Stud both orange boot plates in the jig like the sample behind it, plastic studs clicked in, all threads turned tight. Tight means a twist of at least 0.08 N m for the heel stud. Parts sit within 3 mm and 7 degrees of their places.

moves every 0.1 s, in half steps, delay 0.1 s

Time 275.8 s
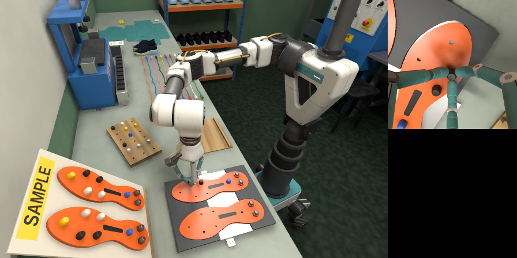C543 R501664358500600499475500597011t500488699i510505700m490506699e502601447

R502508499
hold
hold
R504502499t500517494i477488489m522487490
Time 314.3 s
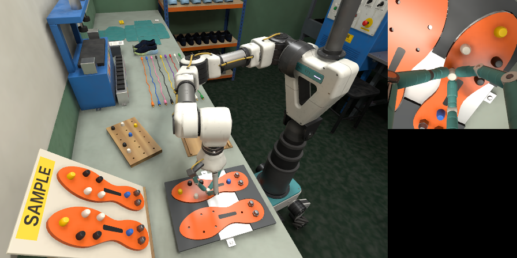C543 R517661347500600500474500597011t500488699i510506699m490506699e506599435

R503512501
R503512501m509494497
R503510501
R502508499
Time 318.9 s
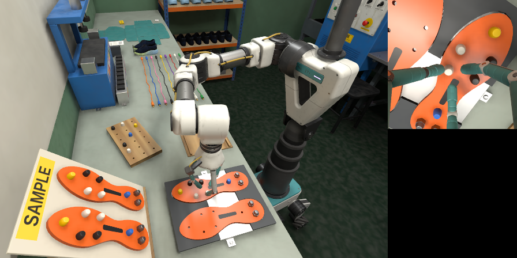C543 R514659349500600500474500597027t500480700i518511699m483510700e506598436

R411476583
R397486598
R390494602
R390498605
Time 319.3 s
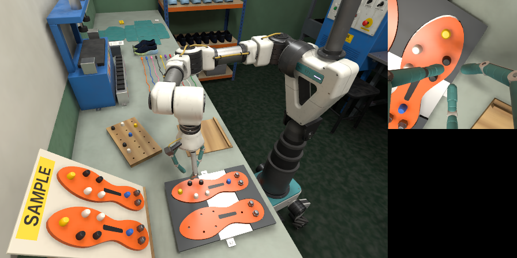C543 R499655363500600500474500597028t500480700i518511699m483510700e501596449

R388498603
R388498603
R388498603
R390498605
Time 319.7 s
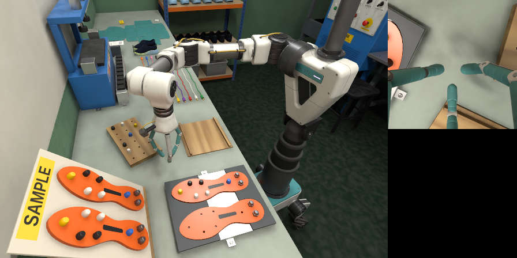C543 R479655382500600500474500597028t500480700i518511699m483510700e499596466

R391498604
R391496604
R390498602
R393498600
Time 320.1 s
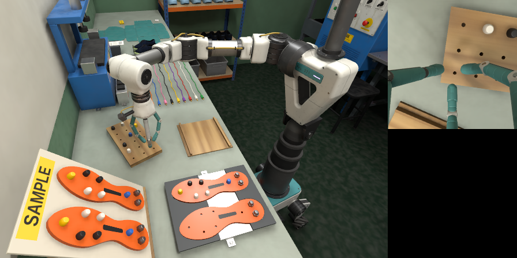C543 R459655400501600500474500597028t500480700i518511699m483510700e499595478

R401500593
R415502581
R431506565
R450510548
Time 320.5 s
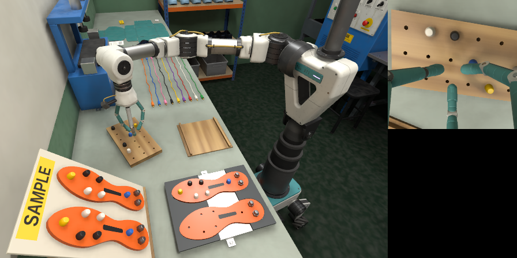C543 R442656416501600500474500597028t500480700i518511699m483510700e499594483

R471516529
R487516513
hold
hold
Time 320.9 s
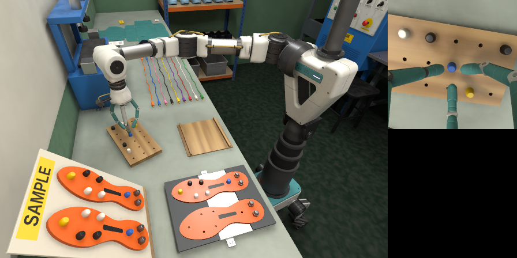C543 R436659421500600500474500597028t500480700i518511699m483510700e499595484

hold
R504498499
hold
R504502499
R506512498
R507524496
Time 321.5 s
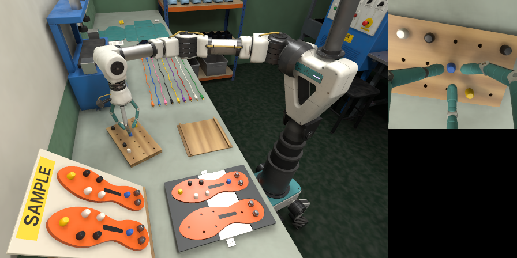C543 R436659421500600500474500597028t500480700i518511699m483510700e499595484

R505530497
R503528498
R504520499
R504514499
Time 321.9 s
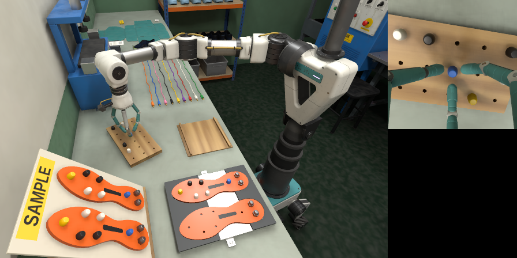C543 R437664420500600500474500597028t500480700i518511699m483510700e499597485

hold
hold
hold
Rt500502500i499499500m502499500
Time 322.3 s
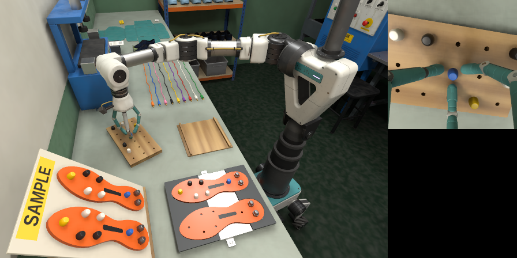C543 R437666420500600500474500597028t500480700i518511699m483510700e499598485

Rt500505500i496497500m505497500
Rt500505500
Rt500505500i496498500m505497500
Rt500505500i496498500m505497500
Rt500505500i496498500m505497500
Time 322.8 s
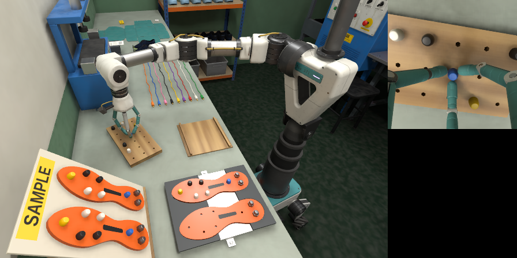C543 R437666420500600500474500597016t500485700i514508699m488507700e499598485

Rt500501499i498499499m503499499
Rt500505498i493496497m508496497
Rt500508497i489493496m512494495
Rm511494495
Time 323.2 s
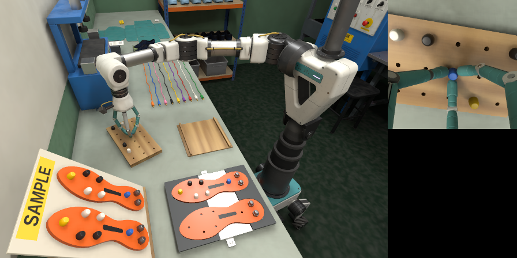C543 R437666420500600500474500597012t500488699i512507699m490506700e499598485

Ri490494496
R503492501
R503486501
R505468497
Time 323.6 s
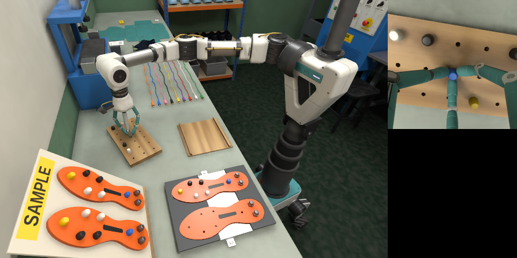C543 R437666420500600500474500597011t500488699i512506699m491505699e499598485

R510452493
R529444476
R555448456
R585462429
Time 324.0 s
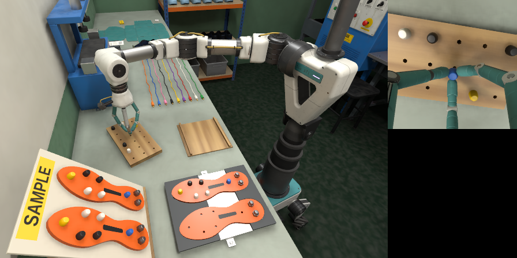C543 R438660419500600500475500597011t500488699i512507699m491505699e499595485

R607476412
R619486401
R626492397
R626496397
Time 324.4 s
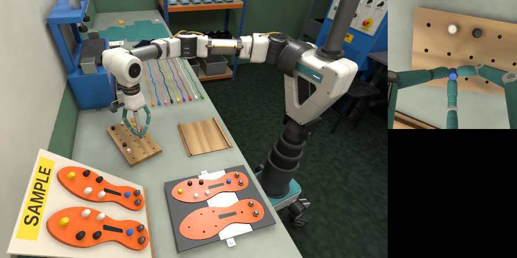C543 R454655406500600500474500597011t500488699i512507699m491505699e499594482

R625498395
R625498395
R625498395
R626498397
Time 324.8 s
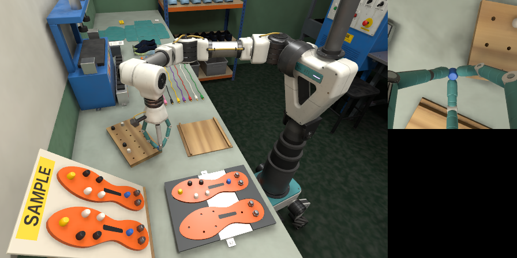C543 R475655388500600501474499597011t500488699i512506699m491505699e498595473

R626498397
R626496397
R625496395497500499500
R625496395
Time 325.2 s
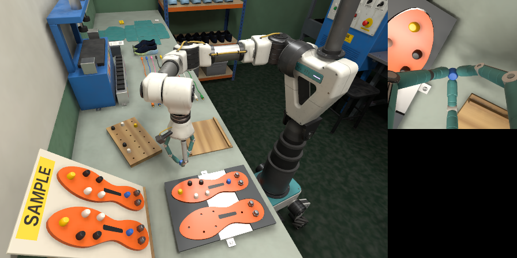C543 R497655370500600501474499597011t500488699i512506699m491505699e500596457

R624498398
R624498398
R624498398
R616500403
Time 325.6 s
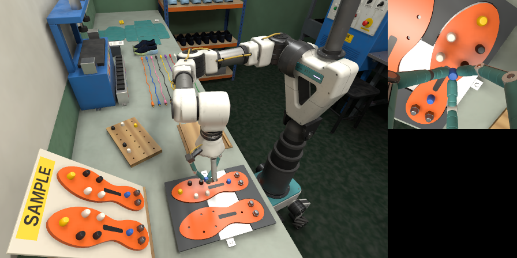C543 R518655352500600500474500597011t500488699i512506699m491505699e505596439

R607502412
R588504427
R572508442
R548512461
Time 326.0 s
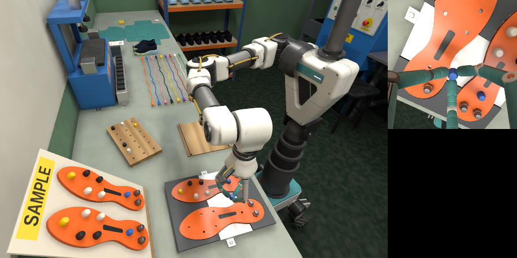C543 R537655336500600500474500597011t500488699i512506699m491505699e514595421

R529518478
R513514491
hold
hold
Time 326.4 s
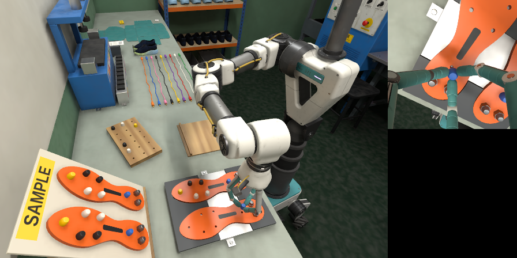C543 R543658331500600500474500597011t500488699i512506699m491505699e517597416

hold
hold
R502502499
R503506501
R503510501
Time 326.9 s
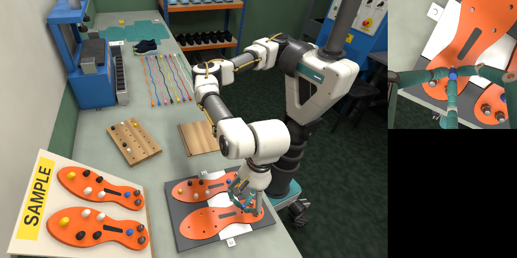C543 R543658331500600499474501597011t500488699i512506699m491505699e517597416

R503512501
R503512501
R503514501
R503512501i489495496m509494496
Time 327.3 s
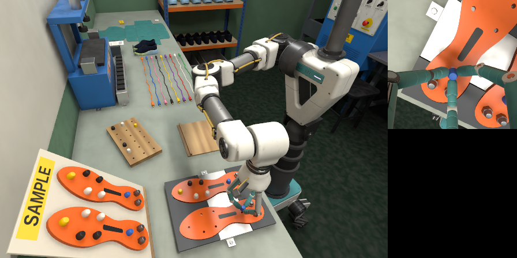C543 R543661331500600499474501597011t500488699i512506699m491505699e517598416

R503512501
R503512498
R503512498
R503512498i490494496m511495496
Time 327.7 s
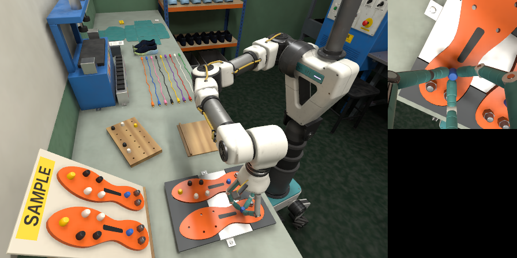C543 R543663331500600499474501597011t500488699i511507699m490505699e517599416

R503512501
R503508501
hold
hold
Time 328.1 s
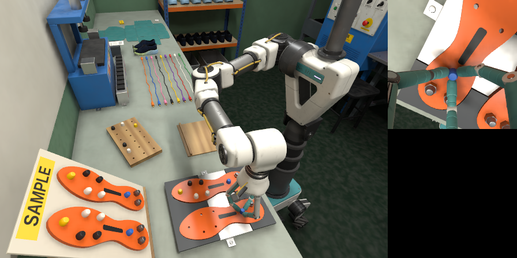C543 R543665331500600499474501597011t500488699i511507699m490505699e517600417

R502504499t500511496i486491494m516493494
Rt500524490i470482485m531484484
R503508501t500537481i455473471m547475470
R503510501t500539479i451471467m550473466
R501514502t500538480
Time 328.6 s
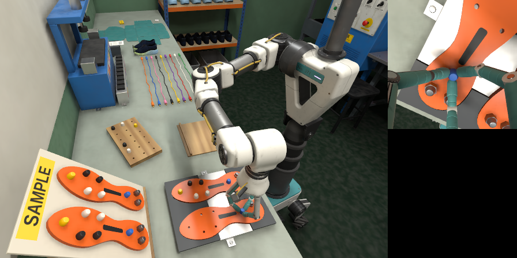C543 R543665331500600499474501597009t500490698i511507699m491505699e517601416

R501520502t500537481i451470466
R501524502i452470468
R501528502
R501530502
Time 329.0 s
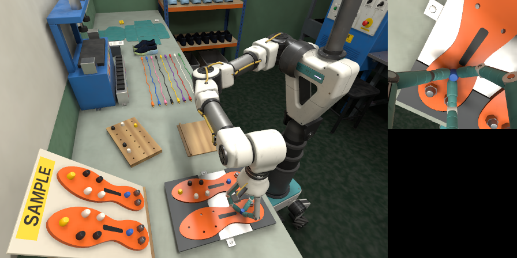C543 R544666331500600499474501597008t500490697i510507698m491505698e517601417

R501532502503500501500
hold
hold
R500520500
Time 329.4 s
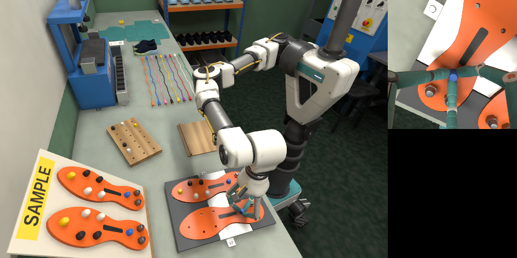C543 R544666331500600499474501597008t500490697i511507698m492504698e518601416

R501510502
R501502502
R501498502
R501498502
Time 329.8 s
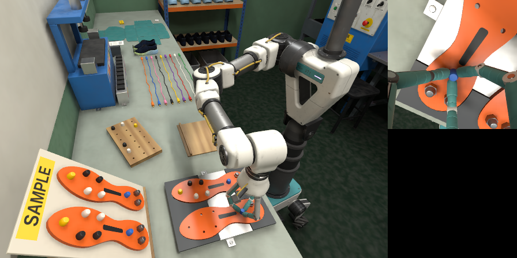C543 R544666331500600500474500597008t500490697i511507698m492504698e518601416

hold
hold
Rt500520492i474484488m527485487
Rt500499500i500500501m501500500
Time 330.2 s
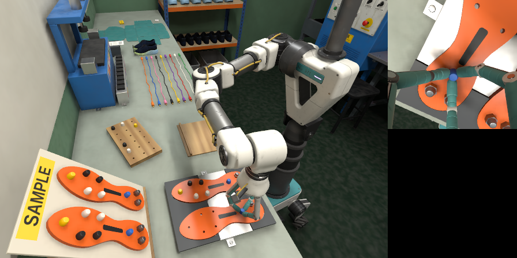C543 R543666331500600500474500597008t500490697i510507698m491504698e517600416

Ri501500500m499500500
Rt500499500i501501500m499501500
Rt500499499i501501499m499501499
Rt500498500i502501500
Rt500497500i503501500m498502500
Rt500498500i502501500m498501500
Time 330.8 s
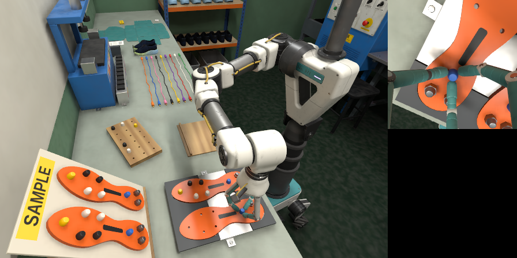C543 R543666331500600500474500597016t500486697i514509698m488506698e517600416

Rt500499500m496502500
Rt500498501i501501500m496502500
R503494501t500497502i502501501m497502501
R503488501t500497502m498502501
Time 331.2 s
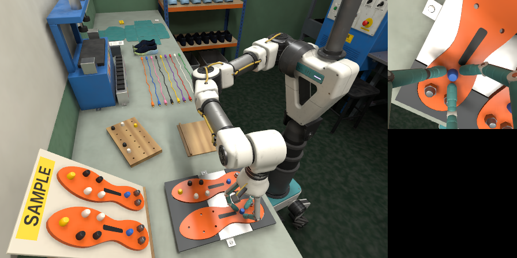C543 R543666331500600500474500597023t500483698i516510699m484509698e517600416

R500474500t500498501
R495458503
R478450514t500499500
R453452534
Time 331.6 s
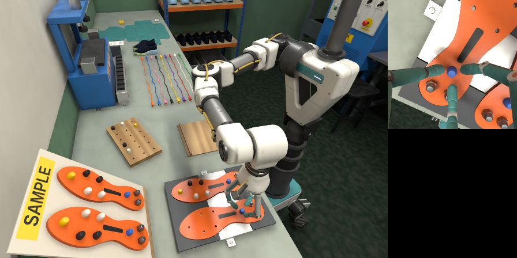C543 R543661332500600500474500597027t500480700i517510699m483510699e517599416

R423464554
R399476572
R386486581
R379492585
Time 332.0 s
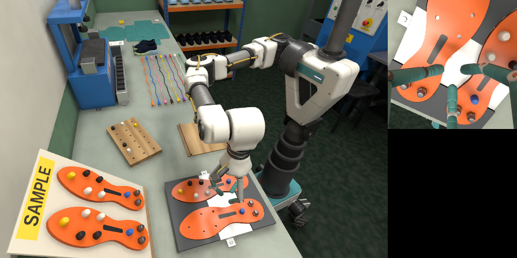C543 R529655341500600500474500597027t500480700i517510699m483510699e511595425

R376496585
R376498585
R376500585
R377500587
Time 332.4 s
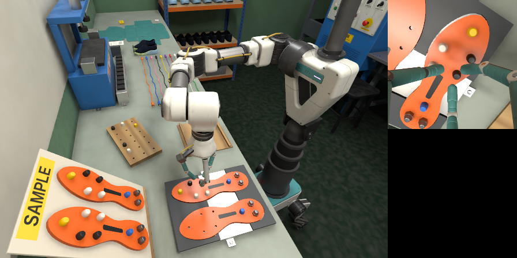C543 R507655356500600499474501597027t500480700i517510699m483510699e503595442

R377498587
R376498585
R378498584
R378498584
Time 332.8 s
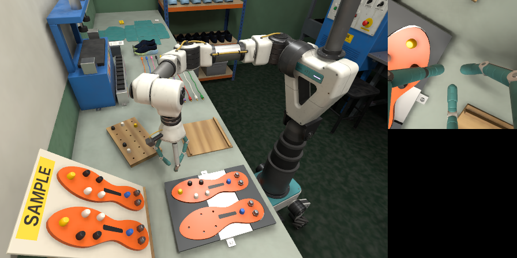C543 R485655371500600500474501597027t500480700i517510699m483510699e500595457

R378498584
R376498585
R376498585
R376498585
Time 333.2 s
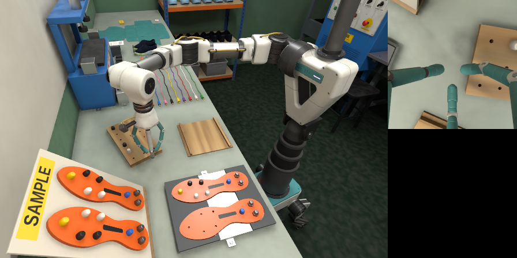C543 R463655386500600500474500597027t500480700i517510699m483510699e499594466

R383498580
R393500574
R411502564
R427506553
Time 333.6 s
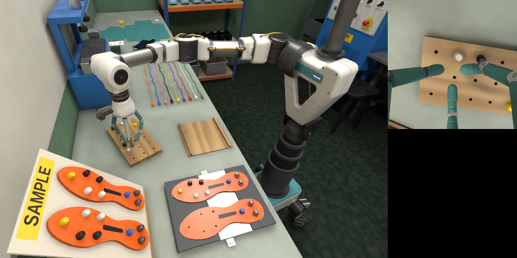C543 R443655399501600499474501597027t500480700i517510699m483510699e499592469

R451512538
R473516521
R490516507
hold
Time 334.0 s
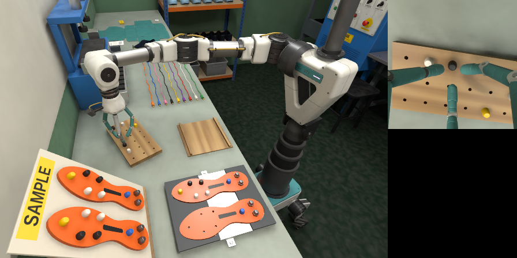C543 R434658406500600500474500597027t500480700i517510699m483510699e499592468

hold
hold
hold
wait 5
R506508498
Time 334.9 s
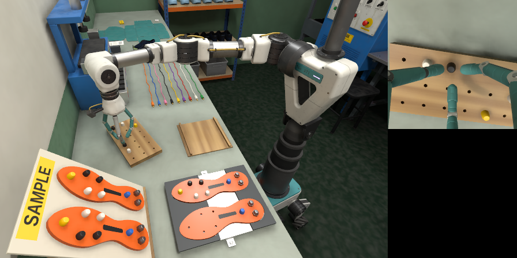C543 R433659406500600500474500597027t500480700i517510699m483510699e499593468

R508520497
R508530497
R505532497
R503526498
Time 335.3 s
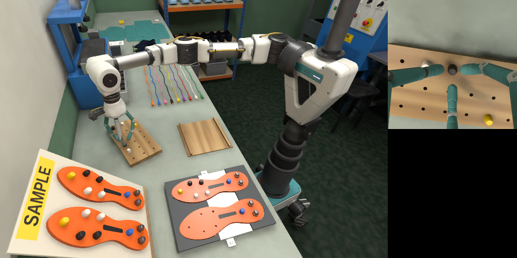C543 R434663405500600500474500597027t500480700i517510699m483510699e499595468

R503518498
R504508499
R504502499
hold
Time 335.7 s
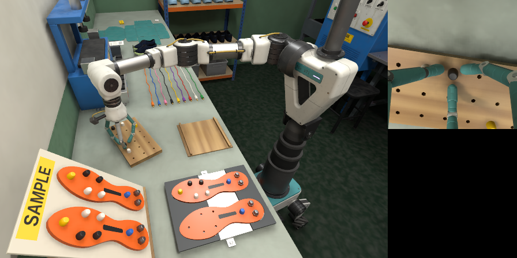C543 R434666405500600500474500597027t500480700i517510699m483510699e499597468

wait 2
Rt500505500i496497500m504498500
hold
Rt500505500i496497500m504498500
Rt500505500i496498500m504498500
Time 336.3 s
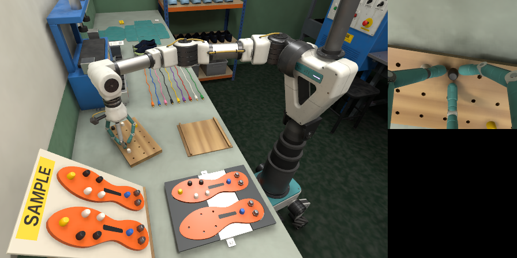C543 R434666405500600500474500597020t500484700i514508699m486509699e499597468

Rt500505500i496498500m503498500
Rt500501500i499500500m503498500
Rt500502499i498499499m501499500
Rt500506498i493495497m506497498
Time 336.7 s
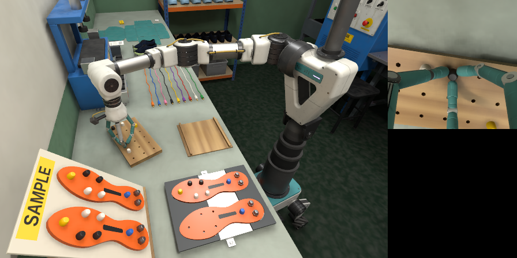C543 R434666405500600500474500597014t500487700i512507700m488507699e499597468

Rt500507498i491495497m507496497
Ri492495497
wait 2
R503494501
R503488501
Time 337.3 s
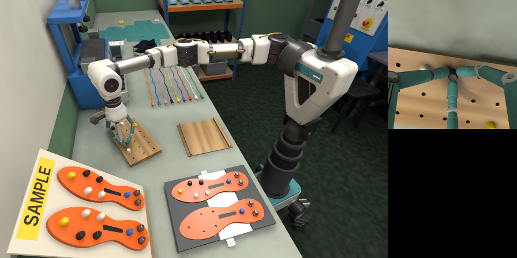C543 R434666405500600500474500597012t500489699i511507699m489507699e499597468

R504472499
R508456497
R523446484
R549448465
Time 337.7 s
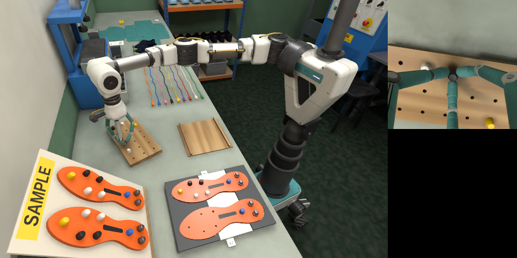C543 R434663405500600500474500597012t500489699i511507699m489507699e499595468

R579458442
R606470425
R620484413
R625492407
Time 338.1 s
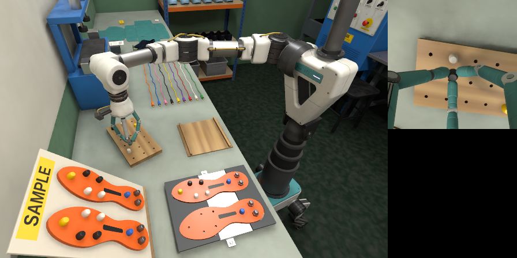C543 R445656397499600500474500597012t500489699i511507699m489507699e499592469

R628496403
R625496400
R622496395
R617498391
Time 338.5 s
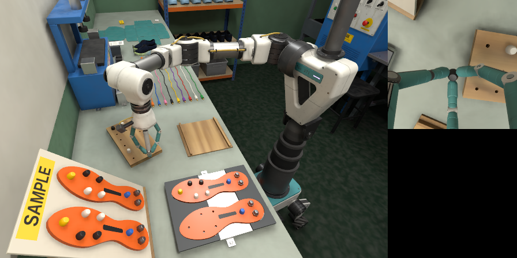C543 R466655381499600500474500597012t500489699i511507699m489507699e499593463

R614498386501500497500
R608498385
R606498381
R605498380
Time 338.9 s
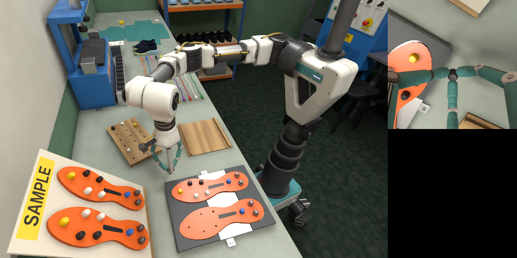C543 R486655362500600500474500597012t500489699i511507699m489507699e502594448

R605498380
R605498380
R599498386
R592500396
